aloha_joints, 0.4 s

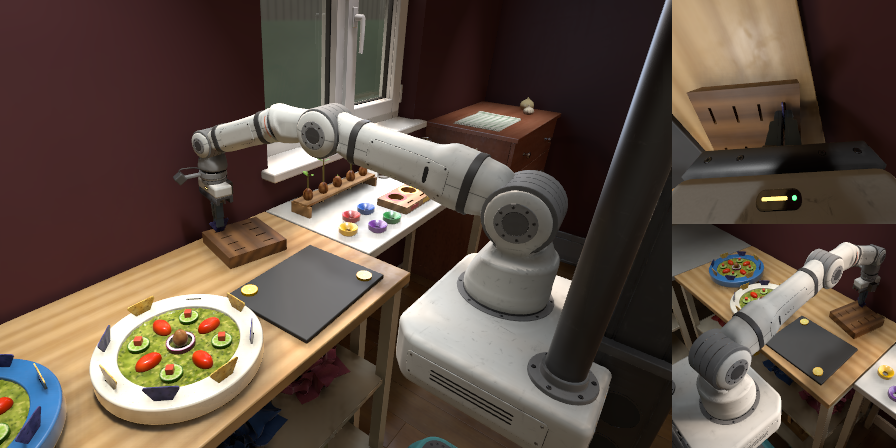R joints -5 75 35 0 70 -73, 812 73 864, -1 0 -100, 98 -20 -1, 2. Torso joints 545. Base. Camera -101 689 1406, 56 -69 -45, -77 -64 3
[-0.096, 1.313, 0.610, 0.003, 1.227, -1.272, 0.02, 0.545, 0.000, 0.000, 0.000]

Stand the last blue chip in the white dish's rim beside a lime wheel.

[-0.137, 1.146, 0.843, 0.004, 1.161, -1.156, 0.05, 0.545, 0.000, 0.000, 0.000]
